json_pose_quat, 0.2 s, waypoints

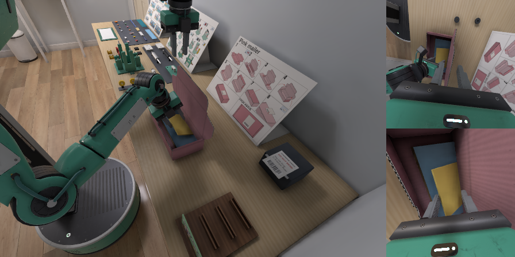R 548 -126 58, 40 5 -91, 91 12 40, 50. L 590 -29 293, -1 0 -100, 99 14 -1, 30. Base. Camera 421 -621 569, 26 63 -74, 94 -32 5
{"right": {"position": [0.548, -0.126, 0.058], "rotation": [0.138, 0.644, 0.737, 0.154], "gripper": 0.050}, "left": {"position": [0.590, -0.029, 0.293], "rotation": [0.005, -0.657, -0.754, 0.002], "gripper": 0.030}, "base": [0.000, 0.000, 0.000]}

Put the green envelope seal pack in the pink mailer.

{"right": {"position": [0.545, -0.126, 0.044], "rotation": [0.052, 0.656, 0.750, 0.061]}, "left": {"position": [0.591, -0.029, 0.293]}}
